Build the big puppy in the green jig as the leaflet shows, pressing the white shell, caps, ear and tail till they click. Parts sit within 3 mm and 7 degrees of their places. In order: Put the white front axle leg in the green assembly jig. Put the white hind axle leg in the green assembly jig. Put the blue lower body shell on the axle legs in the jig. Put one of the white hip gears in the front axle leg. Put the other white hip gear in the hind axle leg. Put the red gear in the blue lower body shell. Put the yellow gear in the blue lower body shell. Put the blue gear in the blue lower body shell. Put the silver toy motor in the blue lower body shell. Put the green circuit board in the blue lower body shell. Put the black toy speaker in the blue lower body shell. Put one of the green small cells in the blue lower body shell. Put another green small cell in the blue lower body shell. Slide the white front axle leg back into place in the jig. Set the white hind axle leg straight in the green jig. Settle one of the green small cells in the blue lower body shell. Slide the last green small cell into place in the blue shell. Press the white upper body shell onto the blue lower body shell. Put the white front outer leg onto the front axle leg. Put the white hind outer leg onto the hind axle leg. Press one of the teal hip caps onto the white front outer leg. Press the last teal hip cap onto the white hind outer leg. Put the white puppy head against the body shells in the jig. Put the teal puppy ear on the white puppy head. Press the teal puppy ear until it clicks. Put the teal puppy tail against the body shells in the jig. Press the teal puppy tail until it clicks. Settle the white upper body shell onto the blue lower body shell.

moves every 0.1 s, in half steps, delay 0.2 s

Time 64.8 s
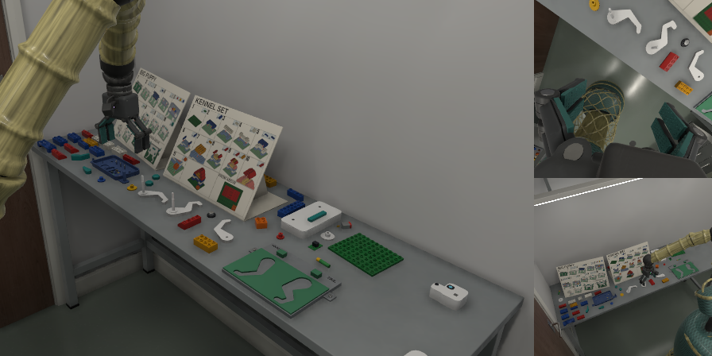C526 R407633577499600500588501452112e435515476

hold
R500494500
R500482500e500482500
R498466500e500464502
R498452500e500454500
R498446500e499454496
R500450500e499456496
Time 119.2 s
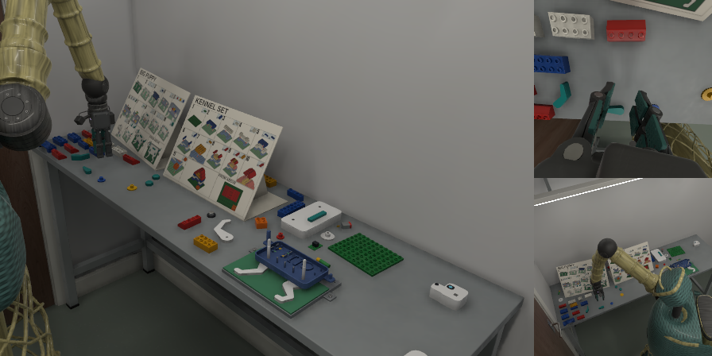C526 R359676671500600500550500414038e348508623

R504498499
R503498497
hold
hold
hold
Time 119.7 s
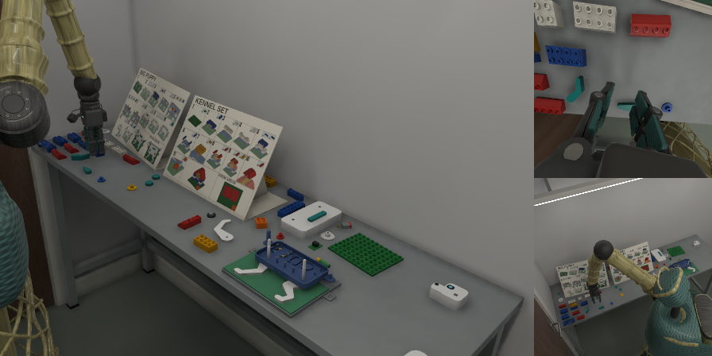C526 R354676674500600500553500415038e342508627

hold
R493498524500498500500 B500500500
R486498554
R479498579500496500500
R475496592500494500500
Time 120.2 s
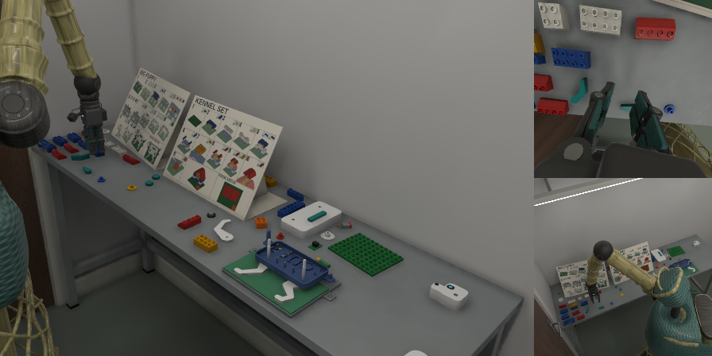C526 R352676680500600500554500416038e340509628

R474496596500494500500
R474498596502494500500
R475498598
R475496600502496500500
R477498599500496500500
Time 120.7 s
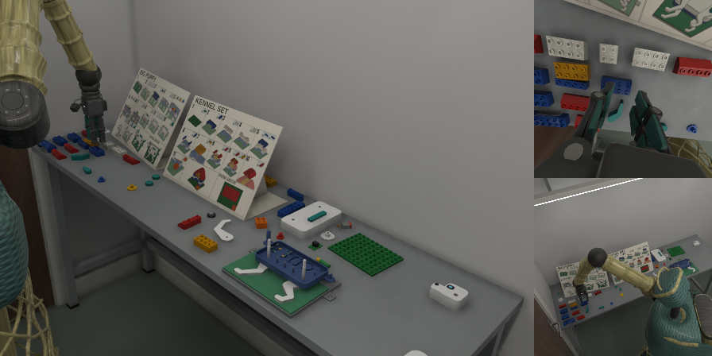C526 R346675703500600500558500418038e335517634

R479500599500496500500
R481500599502496502500
R483500598502496502500
R485502596502496500500
R488502593502496500500
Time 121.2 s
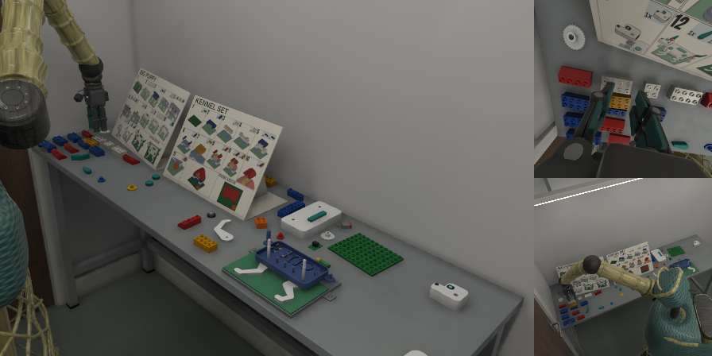C526 R339675733500600499561499421038e331535646

R492504584502496500500
R498506572502496502500
R502508565502496502500
R507508560502494500500
R509508547
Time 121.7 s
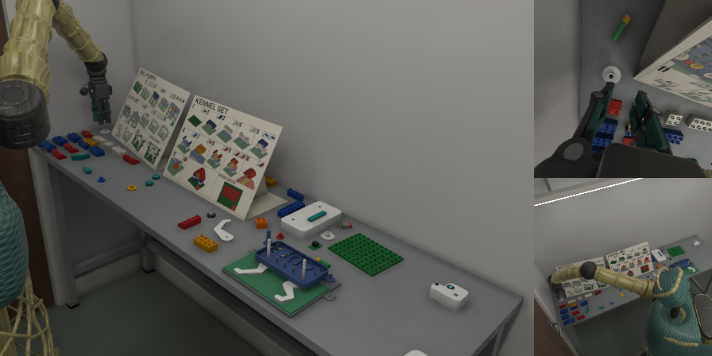C526 R338676755500600499564499423038e333552655

R507506531502498502500
R503502514
hold
R498500498
hold
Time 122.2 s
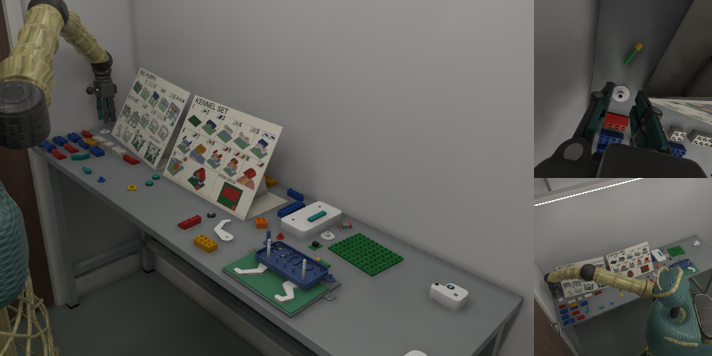C526 R339678763499600500566500425038e336560658

hold
hold
hold
R501512504500486498490
R500526508500472498489
R500540508500474500500
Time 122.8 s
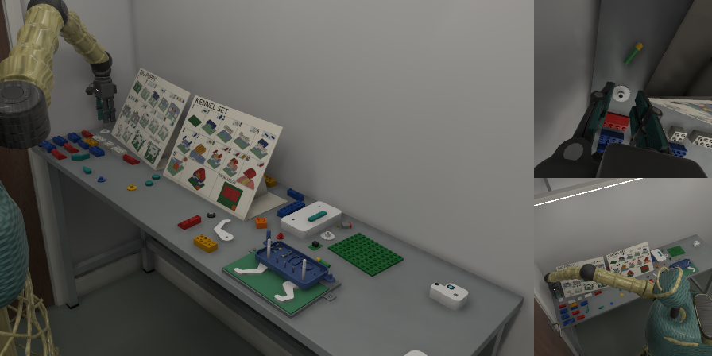C526 R339678763499600500566500425038e335560658

R501540504502484500500
R500534500502492500500
R498522498
R498510498
hold
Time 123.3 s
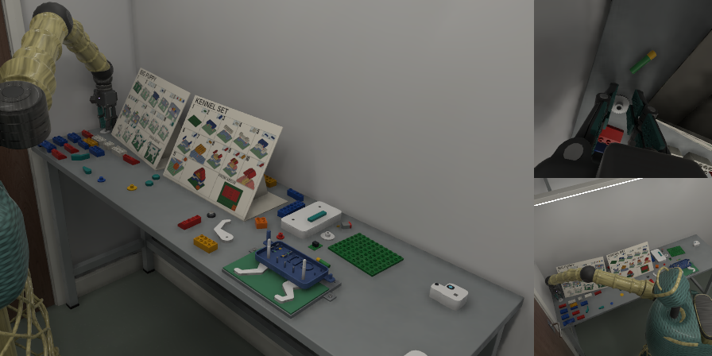C526 R339688765501600500579500438027e337568661

R498500500
R498500500500500500481
hold
hold
hold
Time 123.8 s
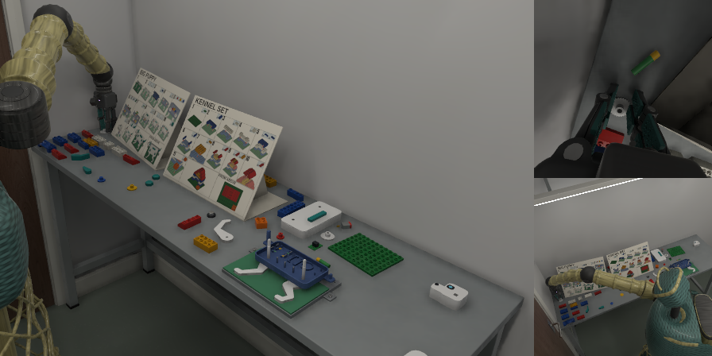C526 R339689765500600500579500438026e337569661

R500498498
hold
hold
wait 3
R500472500
R501444494
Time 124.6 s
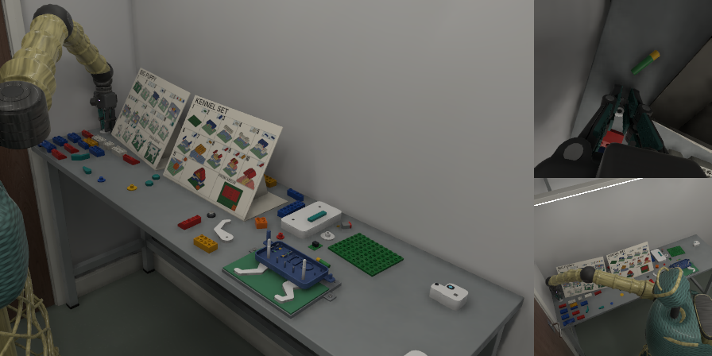C526 R339689764500600500579500438014e337568661

R505432468500504500500
R509440441500506500500
R516456415500508500500
R520472397498510498500
R521484391498512498500
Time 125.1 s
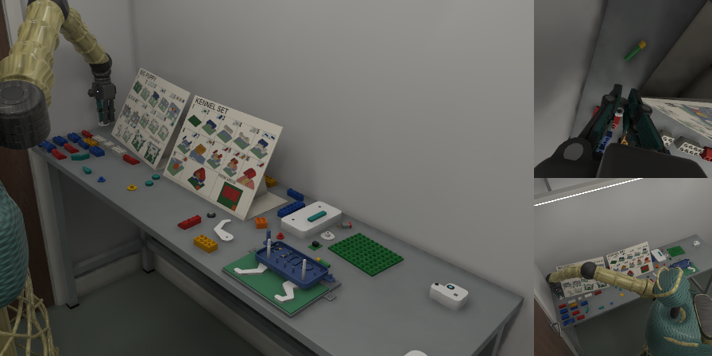C526 R341675756500600502577501436014e337547653

R520490389498512500500
R520494387498512500500
R520498387498512498500
R520502387498512498500
R520504389498512500500
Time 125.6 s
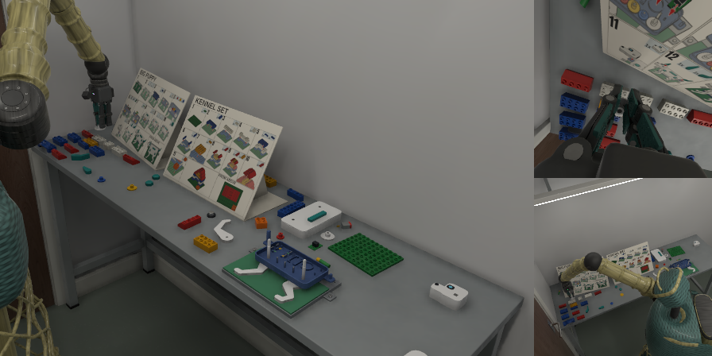C526 R346672729500600502570501429014e337529643

R522504388498512500500
R522504388498512500500
R520504389498510500500
R519504391498510498500
R518504398498510498500
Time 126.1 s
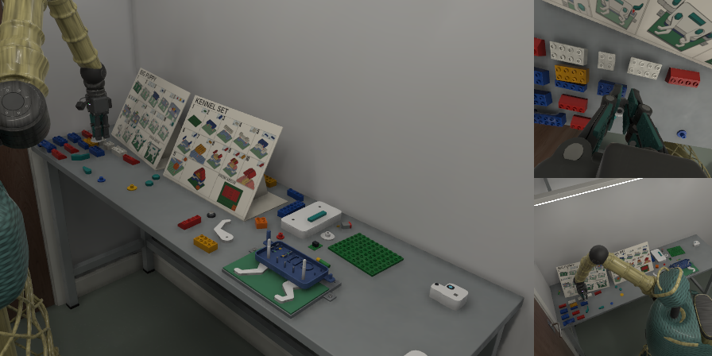C526 R352673699500600501561501421014e339514633

R516504406498510500500
R514504423498508500500
R511502446498506500500
R504500472
R500500492
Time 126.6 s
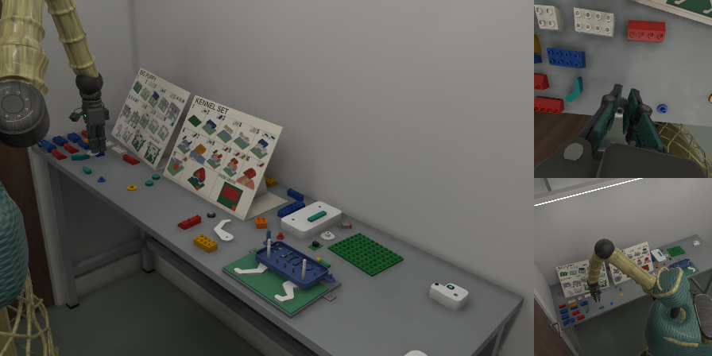C526 R356674672500600501554501416014e344506625

hold
hold
hold
B499500494
B497500484
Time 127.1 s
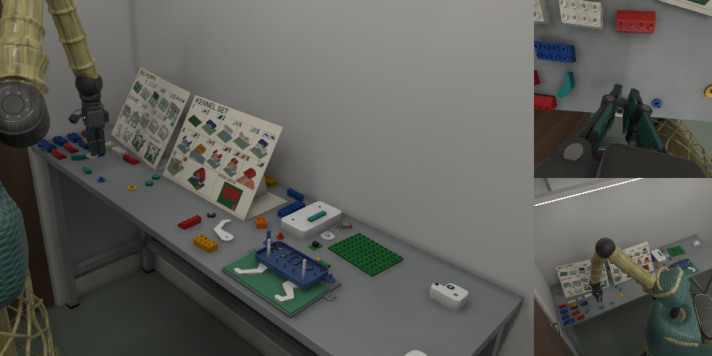C526 R357674669500600500553500415014e345505624

B494500474
R503500497 B492500463
B490500453
R502498500 B488501445
R502498498 B487501438
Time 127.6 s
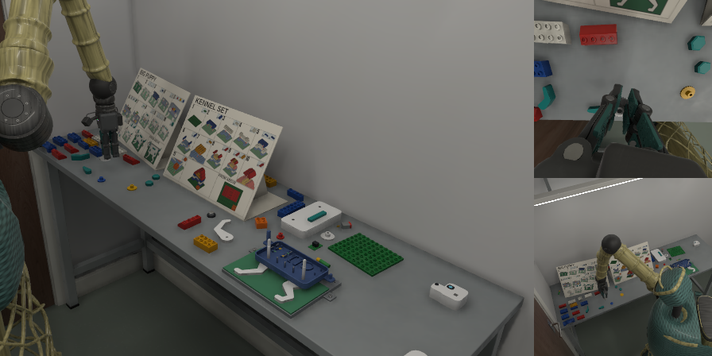C526 R374675661500600500545500411014e355505620

B486501432
B484501426
B484501424
R500498498 B484501422
R500498500500502498500 B483501423
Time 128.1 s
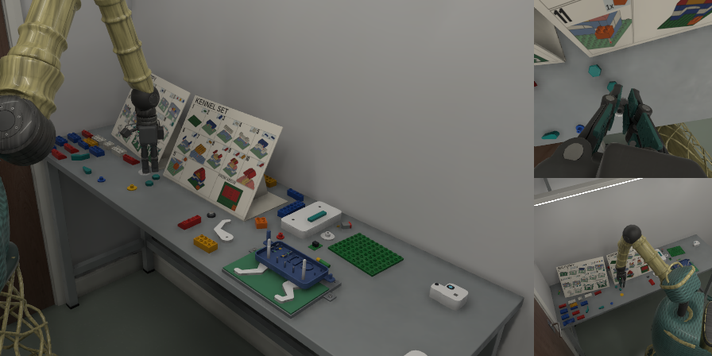C526 R414675632500600500521500402014e385505598

B483501424
B485501427
B486501432
B487501440
B488501448
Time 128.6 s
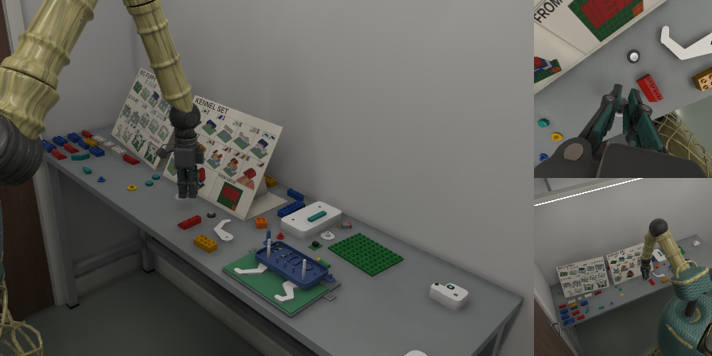C526 R452674585501600500489500401014e414505558

B490501456
R497500503 B493501466
B495500477
R499500504 B497500487
R497498503500498500500
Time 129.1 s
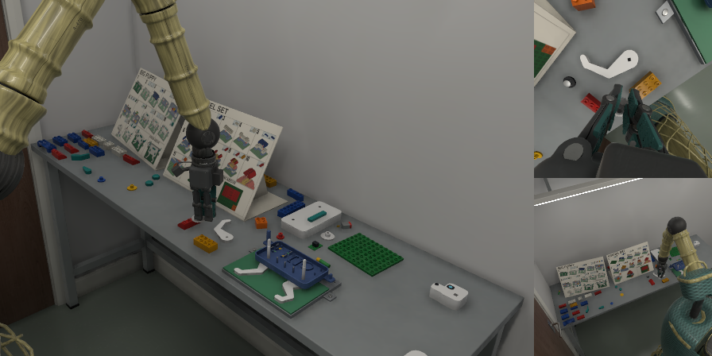C526 R464675559501600500475500403014e422505539

hold
hold
R500500500
hold
hold
R521492485500508500500
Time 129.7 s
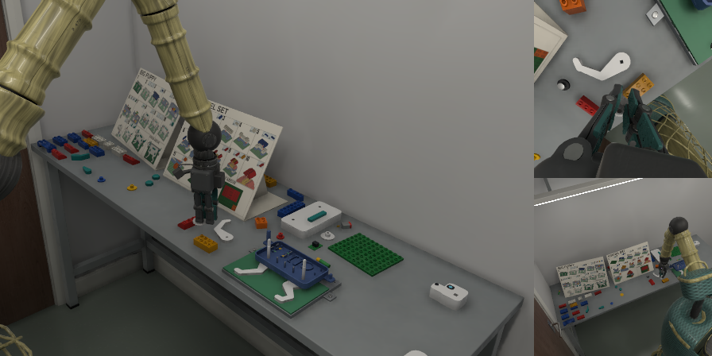C526 R464675557501600500474500403014e423505536

R544486470500514500500
R562480455500520500500
R571476449500524500500
R575474448500526500500
R576476446500526500500
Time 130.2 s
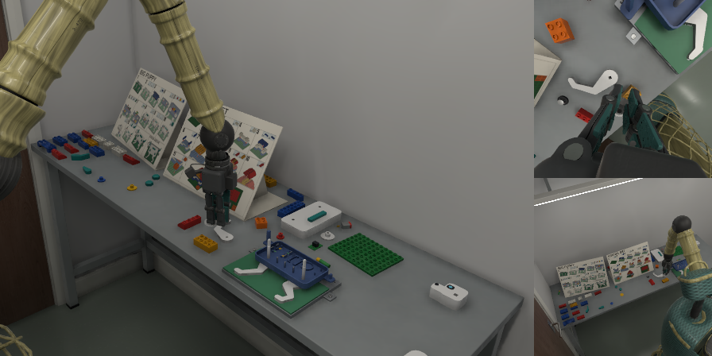C526 R475671550500600500463500407014e427504532

R578476446500526498500
R576476448500526498500
R571478451500524500500
R567482452498524500500
R558490458498520498500
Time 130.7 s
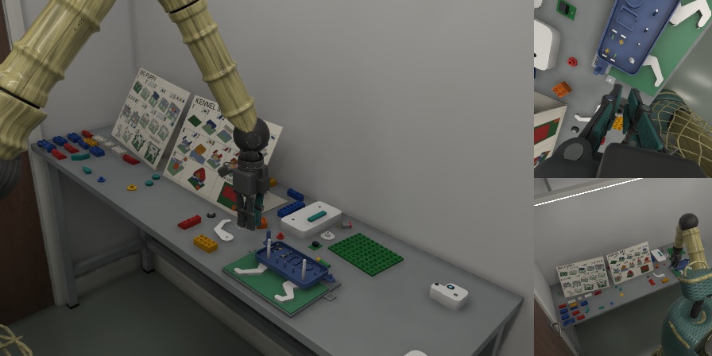C526 R498664534500600500439500421014e436504522

R548498467500516498500
R532506477500510500500
R521510485500508500500
R509508494
R502502500
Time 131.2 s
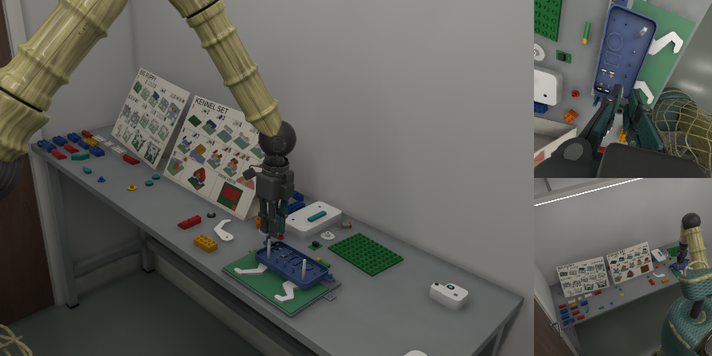C526 R510664526499600500429500429014e441506520

R498498500500500498500
hold
hold
hold
hold
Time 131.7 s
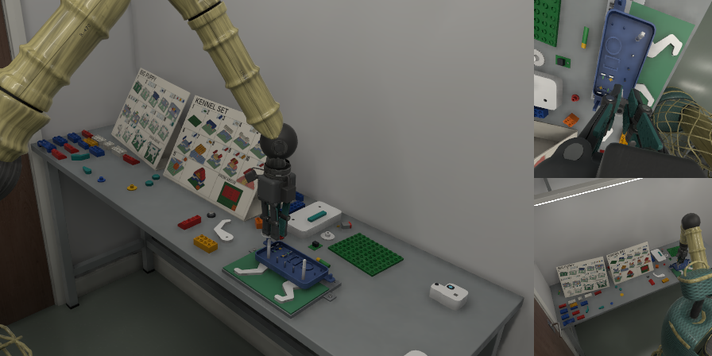C526 R510665525500600500428500430014e442507520

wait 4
R500502500
R500506500
R500510502
R500510502
R500510500
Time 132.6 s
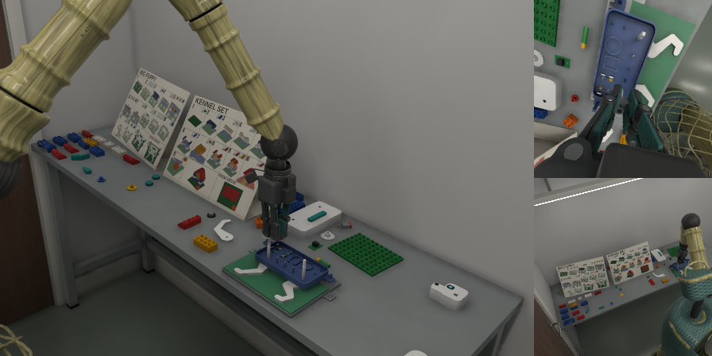C526 R510666525500600500428500430014e442508520

R500510500
R500510500
R498510500
R498510498
R500500498
